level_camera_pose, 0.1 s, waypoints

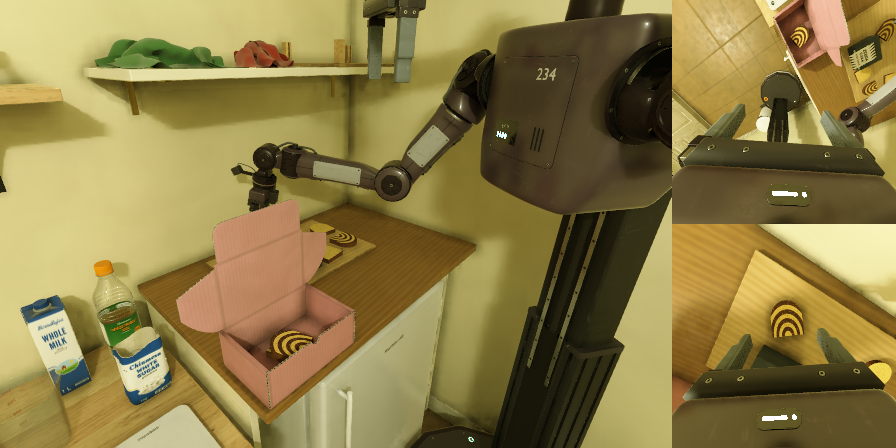R -235 445 992, -21 98 3, 14 0 99, 94. L 74 12 561, 0 100 0, -20 0 98, 110. Base. Camera 1472, 0 41 91, 100 0 0
R441611498479598503514500599094 L518503390500600500480500598110 B500500500

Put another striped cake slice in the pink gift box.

R436623500479598502513501599094 B500499500
